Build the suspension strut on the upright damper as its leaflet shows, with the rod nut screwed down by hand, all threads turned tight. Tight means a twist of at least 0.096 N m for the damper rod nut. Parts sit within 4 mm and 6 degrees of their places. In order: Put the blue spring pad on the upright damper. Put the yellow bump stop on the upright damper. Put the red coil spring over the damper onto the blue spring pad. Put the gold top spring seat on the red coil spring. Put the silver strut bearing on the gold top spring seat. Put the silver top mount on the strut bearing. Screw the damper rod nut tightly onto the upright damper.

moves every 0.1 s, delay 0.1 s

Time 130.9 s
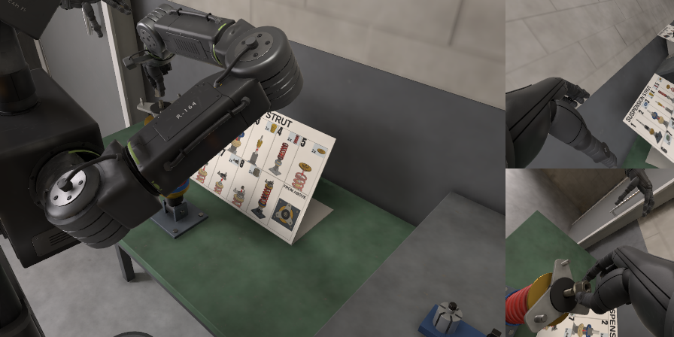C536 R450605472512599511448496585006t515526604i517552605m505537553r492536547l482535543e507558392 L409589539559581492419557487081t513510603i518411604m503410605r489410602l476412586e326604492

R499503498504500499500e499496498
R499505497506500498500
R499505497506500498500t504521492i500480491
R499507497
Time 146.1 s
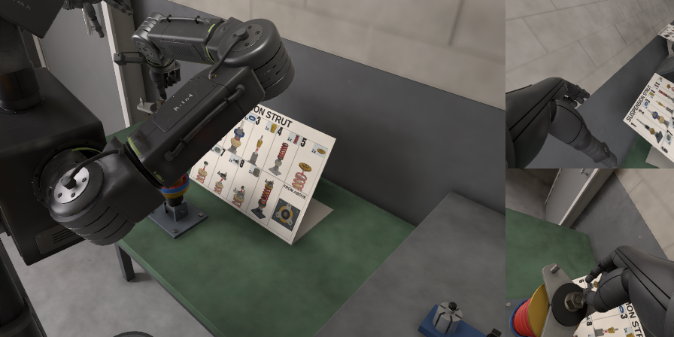C536 R449611477500600500489500599003t504532601i513558606m505536562r492534555l482533550e502557398 L410589540558581491419557487081t513510603i518411604m503410605r489410602l476412586e325604491

R495502508t516461502
R504502506t523464500
R512503499t525468499
R516503492t524472498
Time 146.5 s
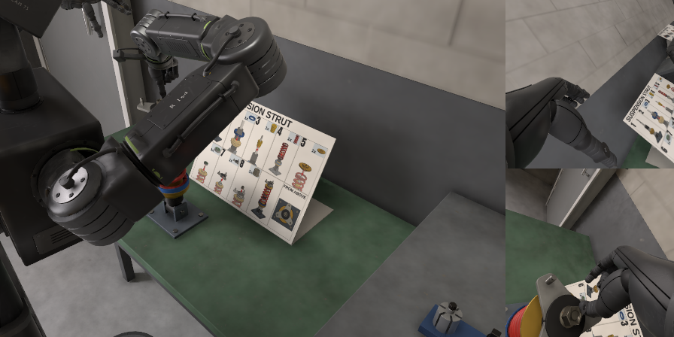C536 R450611481500600500488500599018t509517605i513558606m505536562r492534555l482533550e502559400 L409589540559581491419557487081t513510603i518411604m503410605r489410602l476412586e325604491

R514502482t516475498
R508502474t512475497
R497502470t507472498
R488502471500497500500t506468499e502495492
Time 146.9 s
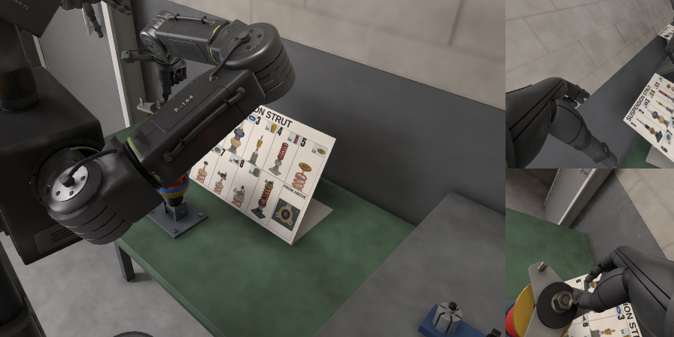C536 R454611478500600500489499599006t518528603i513558606m505536562r492534555l482533550e506559395 L409589540559581491419557487081t513510603i518411604m503410605r489410602l476412586e325604491

R485503476499480500500t507465500
R487504483499461500500t509461501
R494501493500447500500t502491499
R500501501500445500500t493514501
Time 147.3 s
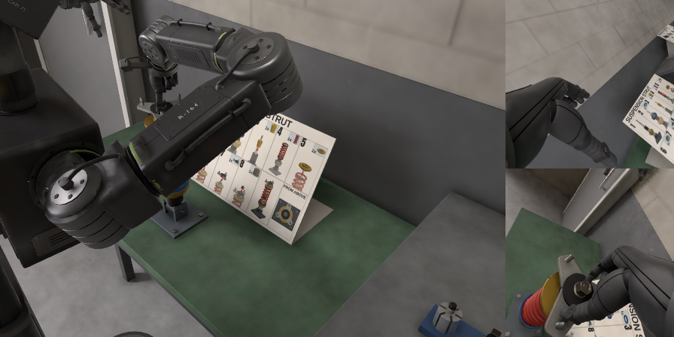C536 R449612471501600499456501590038t523496604i513558606m505536562r492534555l482533550e509565394 L408588538559580492419558488081t513510603i518411604m503410605r489410602l476412586e325604491

R502501503501459501500t492522501
Rt492520500
R498499497501492501500
hold
